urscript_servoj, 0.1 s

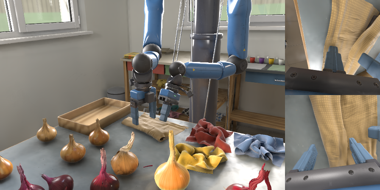R joints -29 27 72 0 -99 -49, 533 32 55, 0 0 -100, -98 21 0, 81. L joints -33 -11 109 -12 -74 -62, 420 50 16, 45 -5 -89, 89 -9 46, 0. Torso joints 656. Base. Camera 1262 589 452, -75 -58 -31, -60 80 -3
servoj([-0.4981, 0.4711, 1.2600, 0.0022, -1.7343, -0.8590]) # right
rq_move(35) # right
servoj([-0.5732, -0.1960, 1.9074, -0.2157, -1.2892, -1.0819]) # left
rq_move(255) # left
set_torso([0.656])
set_base([0.000, 0.000, 0.0000])

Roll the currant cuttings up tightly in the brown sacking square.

servoj([-0.4987, 0.4714, 1.2583, 0.0026, -1.7328, -0.8583]) # right
servoj([-0.5707, -0.1947, 1.8968, -0.2122, -1.2846, -1.0831]) # left
set_base([0.000, 0.000, -0.0002])
